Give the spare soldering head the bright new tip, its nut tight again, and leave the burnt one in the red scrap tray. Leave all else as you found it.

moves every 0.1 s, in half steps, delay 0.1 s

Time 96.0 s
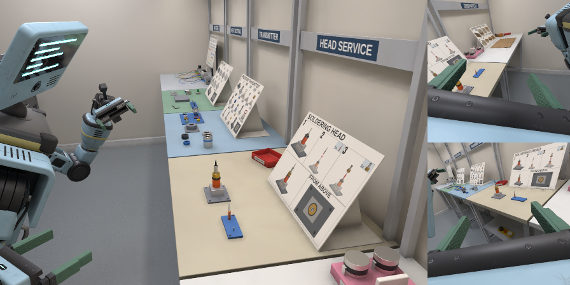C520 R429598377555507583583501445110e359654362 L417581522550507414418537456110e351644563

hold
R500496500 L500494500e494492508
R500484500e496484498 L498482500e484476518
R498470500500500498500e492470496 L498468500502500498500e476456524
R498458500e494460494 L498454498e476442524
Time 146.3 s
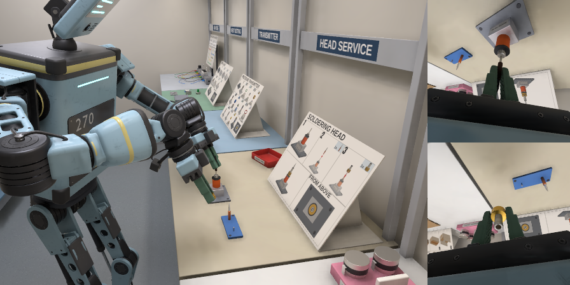C520 R496610430546588492498510599025e412560387 L501620503543585470558500582008e462600590

L526478534501492504500
L541492554501488506500
L553506570501484508500
L560516579503480508500e493494539
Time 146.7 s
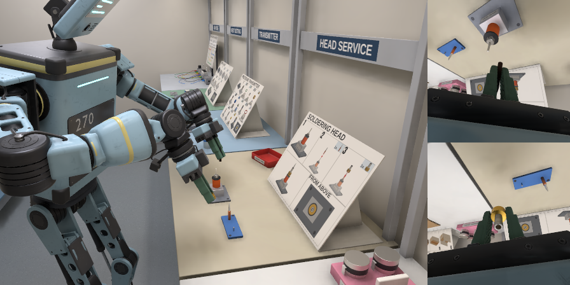C520 R496610430546588492498510599025e412560386 L506614510542587473553501585008e463597593

L561520583503480508500e493494535
L561520585505480509500e493490533
L563518585503480508500e498486530
L563518583503480508500e498486526
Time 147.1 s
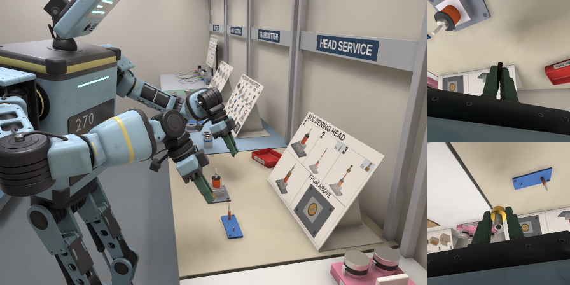C520 R496610430546588492498510599025e412560386 L519618528539590481540502592008e462595601

L561522585503480508500e501486520
L561518583503480508500e504484515
L561518583503480508500e507484509
L561522583503480508500
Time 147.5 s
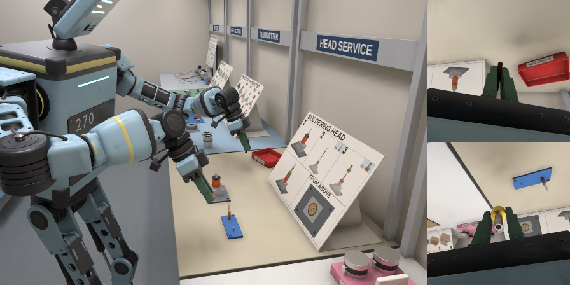C520 R496609430546588492498510599025e412560387 L533622546535593488526502597008e462592606

L561524583503480508500
L560528581503480508500
L553530572503482506500
L546530561503484506500
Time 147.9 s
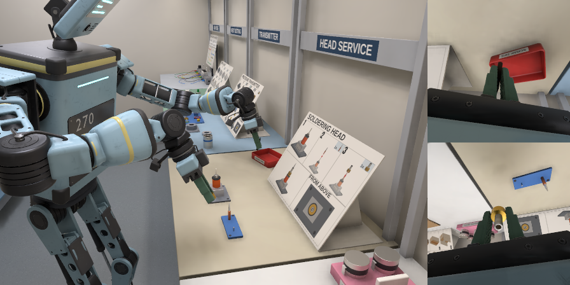C520 R496609430546588492498510599025e412560386 L546628564530595495511502599008e465588606

L534522545503490505500
L520514529502494502500
L509506511502496500500
L504502503
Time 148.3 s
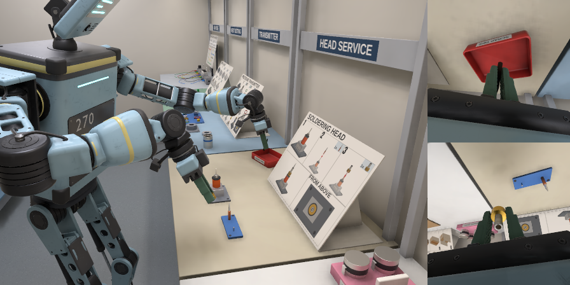C520 R496610430546588492498510599025e412560387 L554633574526596499502500600008e468585603

hold
hold
L498504500
L498510500
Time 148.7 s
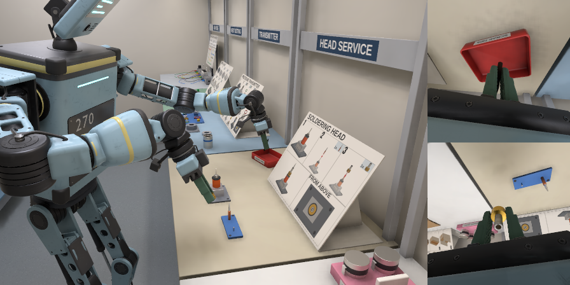C520 R496610430546588492498510599025e412560386 L555633574527596500501500600008e468584602

L498520502
L498526502
L498532502e493518495
L498532500e493518493
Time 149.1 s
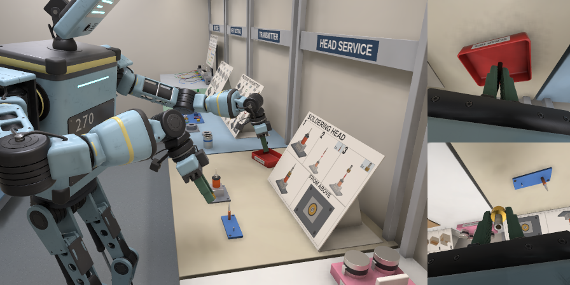C520 R496610430546588492498510599025e412560386 L554637574527596500501500600008e467586602

L498530500e495512495
L500522500e496506497
L500516500e496506497
L500510500498500500513e496504497
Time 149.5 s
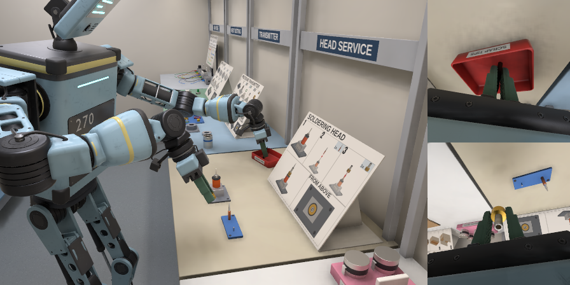C520 R496609430546588492498510599025e412560386 L554643575527596500501500600008e467589601

L500504500
hold
R498502500
hold
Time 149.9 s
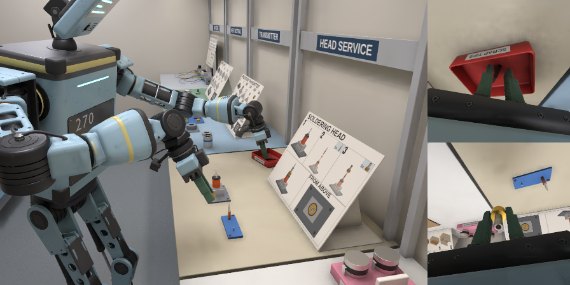C520 R496610430546588492498510599025e412560387 L554644575527596499502500600021e466589600

hold
hold
hold
L500488500
L500474498500500500506
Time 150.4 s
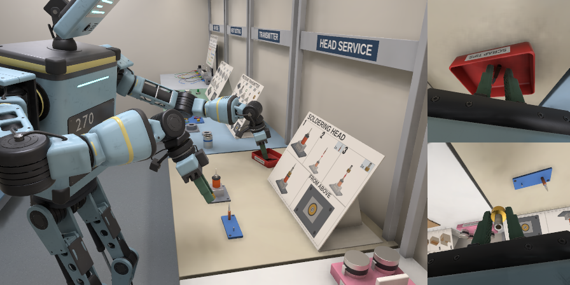C520 R496609430546588492498510599025e412560386 L554644575527596499501500600021e466589600

L497458492500502498500
L491450481500504498506
L481454459500510498500
L472466436499514496500
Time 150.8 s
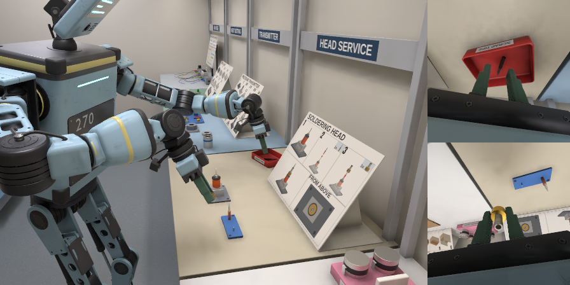C520 R496609430546588492498510599025e412560386 L553635572528596499504500600029e466587603

L463482416499516496500
L456492405497518494500e492526487
L455494399497520494500e493528481
L455496399497522494503e495522477
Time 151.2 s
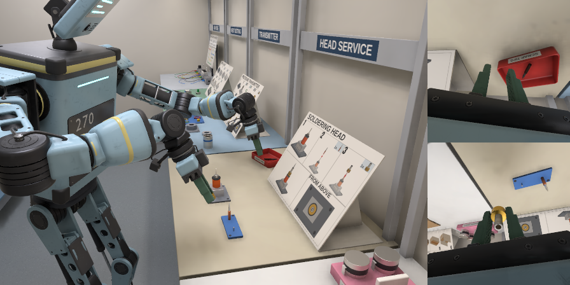C520 R496610430546588492498510599025e412560386 L544631553532595493517501599029e465590602

L455494399497522494500e498518471
L453496399497520494500
R500502500 L453498399497520494500
L455494399497522494500
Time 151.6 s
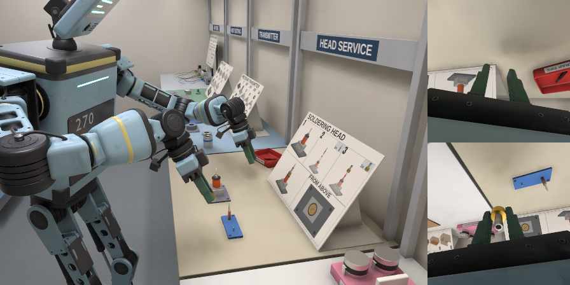C520 R496609430546588492498510599025e412560386 L534630531535593486532502595032e464594596

L455492399497520494500e502514454
L453494397497520494503e499516447
L453498397497520494500e506502454
L455496399497522492500e512488457
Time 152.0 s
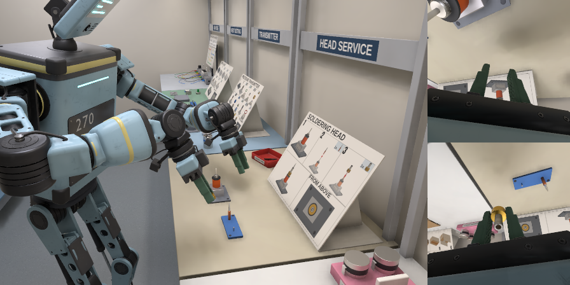C520 R496610430546588492498510599025e412560386 L524629509537591479546502589035e465597587

L453502401497522494500
L453506401497520494500
L455516401497520494500e505494446
L457520403497520494500e503492446
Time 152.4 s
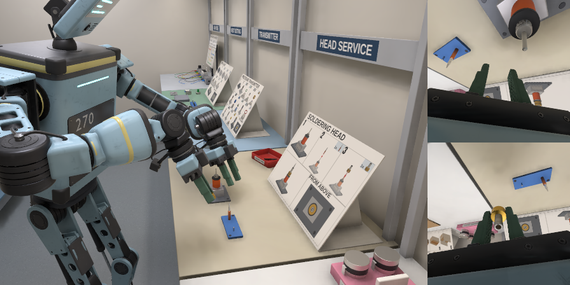C520 R496610430546588492498510599025e412560386 L513630488538588471559501580035e466596576

L459522412497518494500e497496447
L462522422497516495500e500490454
L473520444498512498500e503488466
L484514466498506498500
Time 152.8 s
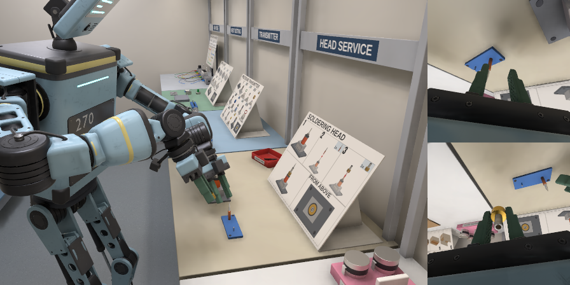C520 R496609430546588492498510599025e412560386 L505635470537586465569500572035e466594565

L494506485
L497500495500502500500
hold
hold
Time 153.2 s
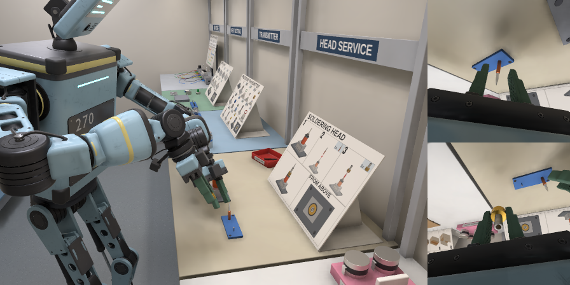C520 R496609430546588492498510599025e412560386 L504636467537586464571499571035e466594562

L504504499
L509508495500500500494
L512516489
L516520484498500500489
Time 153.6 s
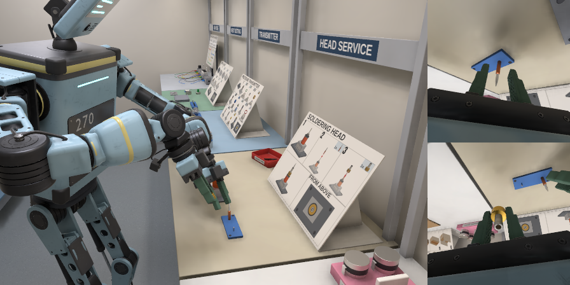C520 R496609430546588492498510599025e412560386 L505637466537586464571499571030e466594561

L519522482e499492480
L518522484e505484480
L516516488e504486484
L509512493
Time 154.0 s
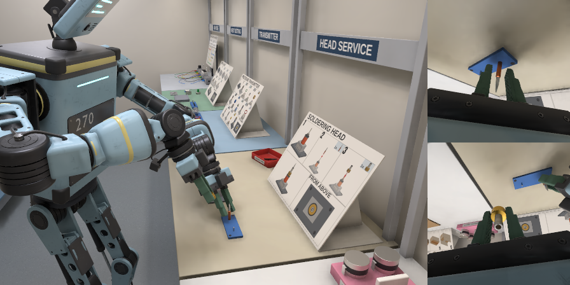C520 R496609430546588492498510599025e412560386 L509642463537585464571500571024e466592557

L505502497
L502500498500498500497
L500500500500498500497
L500500500500500500479
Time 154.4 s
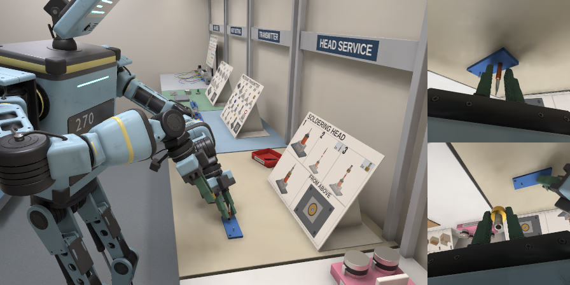C520 R496609430546588492498510599025e412560386 L510643462537586464570500571021e466591555

hold
hold
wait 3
L500494500
L500486500
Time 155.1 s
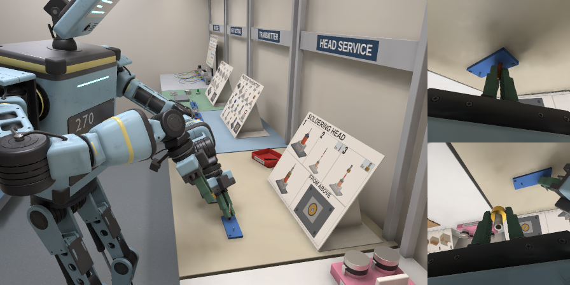C520 R496609430546588492498510599025e412560386 L510643462537586464570500571008e466591555

L500470502
L497458506
L496446518500498500500
L494438531500496500500
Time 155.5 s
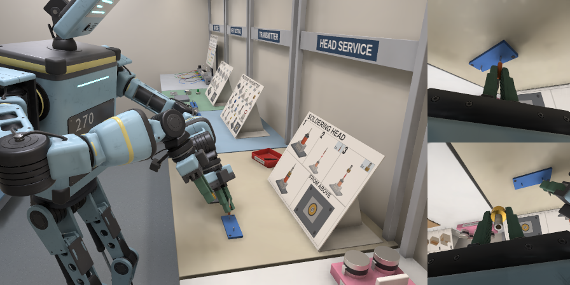C520 R496609430546588492498510599025e412560386 L509637463537585464570500571008e467589557

L489434549500494500500
L485432563500492500500e516488559
L484436573500490500500e512490564
L481448578502490500500e509490566
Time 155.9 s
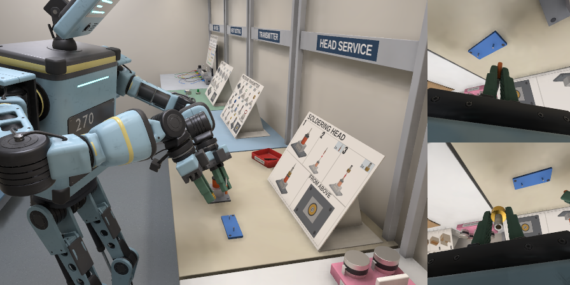C520 R496610430546588492498510599025e412560386 L507623472539585465567500574008e471585567

L481462584502490500500e504494573
L480482590502488502500
L481494584500490502500
L482504572500492500500
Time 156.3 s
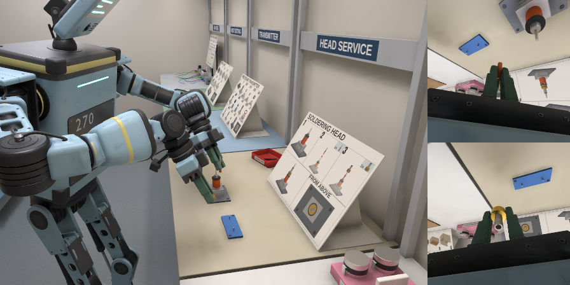C520 R496610430546588492498510599025e412560386 L503614490542585468561499579008e472584582

L487512553500494500500
L491516535
L497514520
L499510510
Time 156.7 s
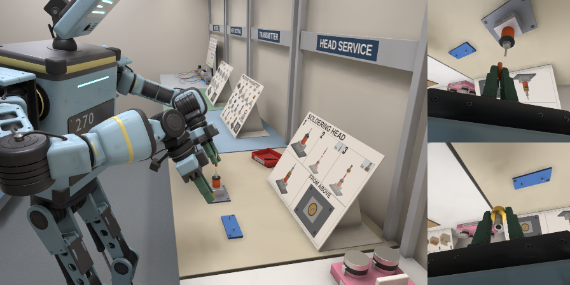C520 R496609430546588492498510599025e412560386 L500616502543585470558500582008e470586594

hold
hold
hold
L500502500
L500506500502500500500
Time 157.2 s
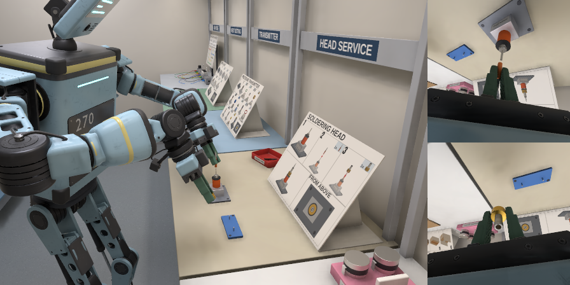C520 R496609430546588492498510599025e412560386 L500617503543585470558500582008e469586595

L500510502
L500510502
L502510502
L500510500
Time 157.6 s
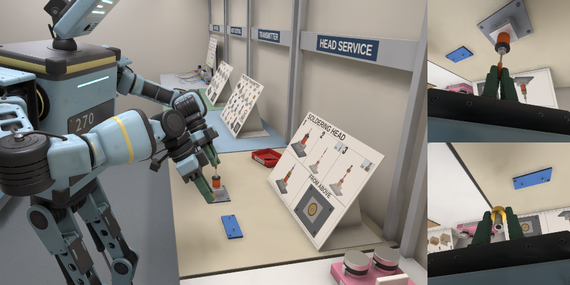C520 R496609430546588492498510599025e412560386 L500619504543586471558499582008e469586595

L500510500
L500510500
L500510500
L500510500
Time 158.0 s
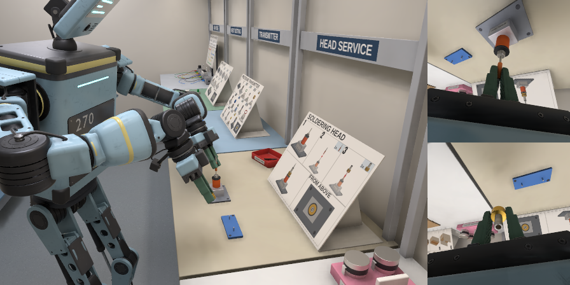C520 R496609430546588492498510599025e412560386 L500621504543586471558499582008e469587596

L500512500
L500512500
L500510500
L500510500
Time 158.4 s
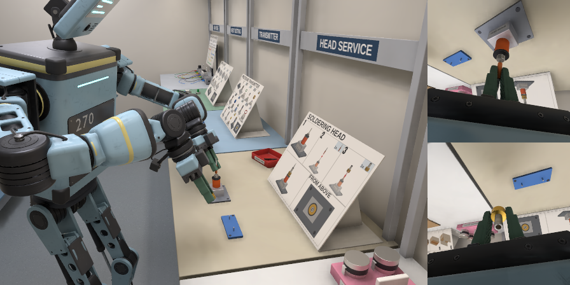C520 R496609430546588492498510599025e412560386 L500624504543586471558499582008e468588596

L500508500
hold
hold
R500500512499498504500 L500502500500500500514
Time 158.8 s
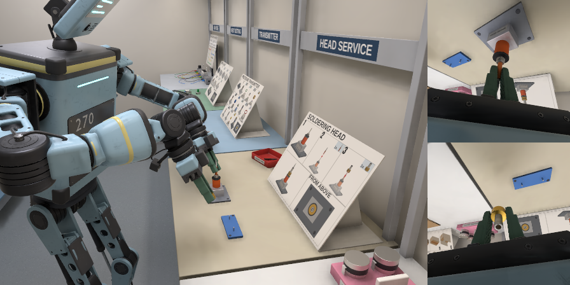C520 R496609430546588492498510599025e412560386 L500625504543585471558499582008e468589596

R502498531499494506500 L498502502500500500518
R504496559499490510500 L493496505
R503496581500486516500 L486490510500500500506
R503496597497482520500 L477484519
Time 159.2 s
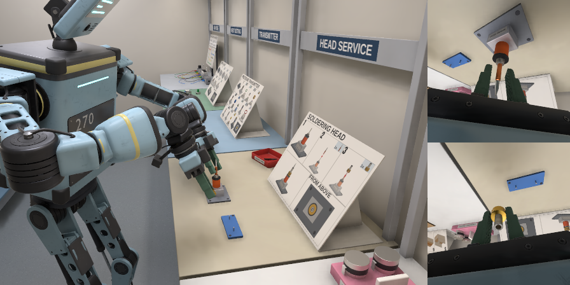C520 R496609437542590493493510599025e416560390 L500625504543586471558499582026e468589596

R504496603497480522500 L470480530500500502503e490500529
R506496608497480522500 L471478549500502502500
R504496607499482520500 L479478568499504504500
R503496609499482520500 L488482587499504506500
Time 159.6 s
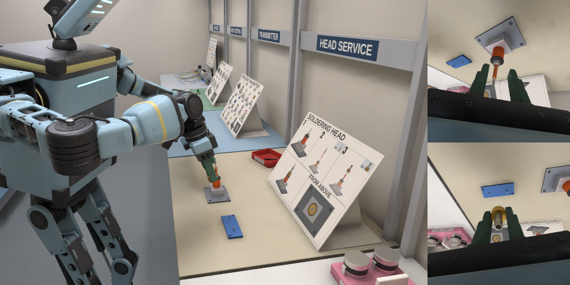C520 R498608459528596497478509597025e431558404 L494621511542586470558500581035e466588603

R504494607499480520500 L498484601499506506504
R504494607497480522500 L504486607499508508500
R504494605497482522500 L504486607499508508500
R505498600500482518500 L504486602499506508500
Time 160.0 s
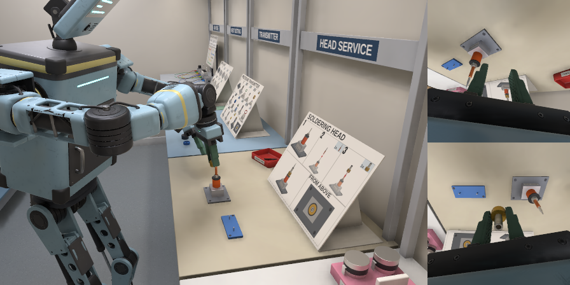C520 R499608482513599500463505593025e442556424 L493617531536587468562503579039e458581624

R504504587500484516500 L504488589499506506500
R502516561498490512500 L503492565501506506500
R501526538499494506500 L502494543
R502534516500496502500 L501498520
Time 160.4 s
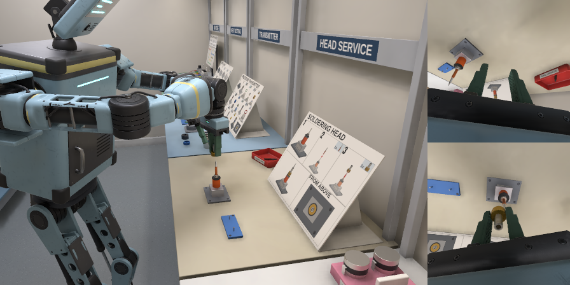C520 R500609501500600500453500588025e448556445 L494615550531589466565507576039e447571640

R501536504 L499500504500500500500
R500530498
R500518498
hold
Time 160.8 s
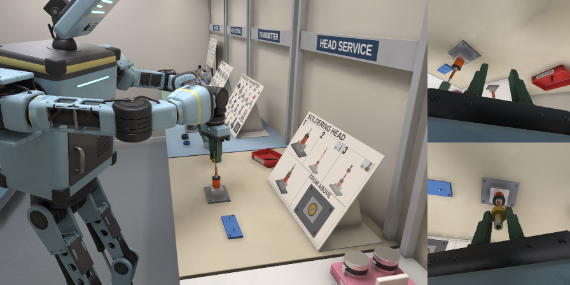C520 R500616503499600499451500587025e448559448 L494614553530589466565507575039e445570642

R500502500
hold
hold
R500504500
R500508502502500500500
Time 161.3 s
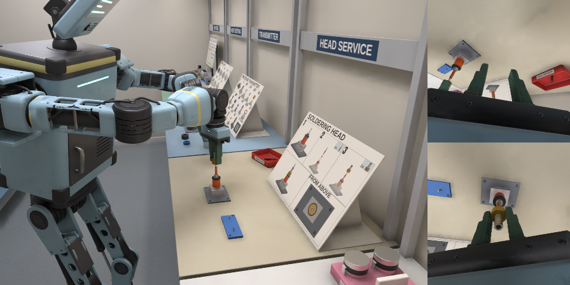C520 R500617502499600499451500587025e447560448 L494614553530589466565507575039e445570642

R500516502
R500520500
R500524500
R500526500
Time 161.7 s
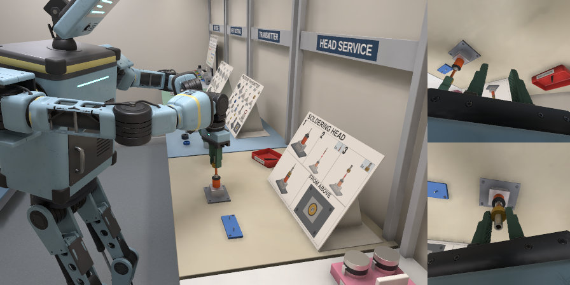C520 R500621503499600500451499587025e447561448 L494614553530589466565507575039e445570642

R500526502
R500524500
R500522500
R500520500
